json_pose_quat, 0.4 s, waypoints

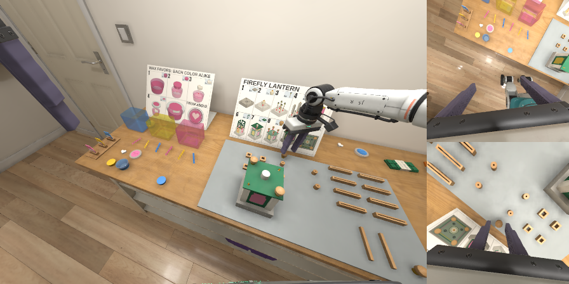R 557 -355 65, -1 0 -100, -18 98 0, 42. L 331 290 403, 0 0 -100, 18 -98 0, 128. Base. Camera 151 -3 543, 70 -3 -72, -4 -100 0
{"right": {"position": [0.557, -0.355, 0.065], "rotation": [0.006, 0.092, -0.996, -0.002], "gripper": 0.042}, "left": {"position": [0.331, 0.290, 0.403], "rotation": [0.001, -0.996, -0.092, 0.001], "gripper": 0.128}, "base": [0.000, 0.000, 0.000]}

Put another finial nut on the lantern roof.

{"right": {"position": [0.559, -0.350, 0.031], "rotation": [-0.001, 0.091, -0.996, 0.000]}}
